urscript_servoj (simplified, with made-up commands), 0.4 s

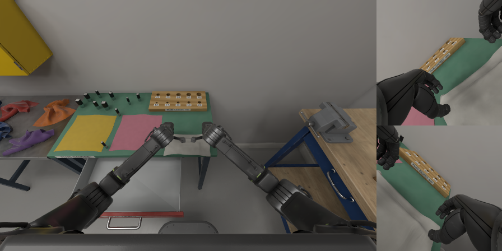R joints 24 20 -46 94 -2 -66 50, 550 -84 882, 14 0 -99, 99 1 14, 33, tips 13 17 104, 17 62 105, 4 62 105, -11 63 103, -23 64 92. L joints 22 18 -43 95 -4 -66 48, 549 88 881, 14 1 -99, -99 -1 -14, 33, tips 13 -16 104, 18 -62 105, 3 -62 105, -11 -63 103, -23 -65 92. Torso joints 833. Base. Head 0 52. Camera 129 0 1496, 61 0 -79, 0 -100 0
right: servoj([0.4243, 0.3445, -0.8048, 1.6461, -0.0381, -1.1465, 0.8680])
right: rq_move(150)
right: set_thumb([0.013, 0.017, 0.104])
right: set_index([0.017, 0.062, 0.105])
right: set_middle([0.004, 0.062, 0.105])
right: set_ring([-0.011, 0.063, 0.103])
right: set_little([-0.023, 0.064, 0.092])
left: servoj([0.3898, 0.3175, -0.7578, 1.6497, -0.0751, -1.1572, 0.8393])
left: rq_move(150)
left: set_thumb([0.013, -0.016, 0.104])
left: set_index([0.018, -0.062, 0.105])
left: set_middle([0.003, -0.062, 0.105])
left: set_ring([-0.011, -0.063, 0.103])
left: set_little([-0.023, -0.065, 0.092])
set_torso([0.833])
set_base([0.000, 0.000, 0.0000])
set_head([-0.0004, 0.9079])

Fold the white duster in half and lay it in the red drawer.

right: servoj([0.5528, 0.2626, -0.7893, 1.3933, 0.1364, -1.1422, 0.7527])
right: set_index([0.017, 0.062, 0.106])
right: set_little([-0.023, 0.065, 0.091])
left: servoj([0.5222, 0.2408, -0.7391, 1.3976, 0.0990, -1.1554, 0.7296])
left: set_thumb([0.012, -0.017, 0.105])
left: set_little([-0.023, -0.064, 0.092])
set_head([-0.0015, 0.9079])
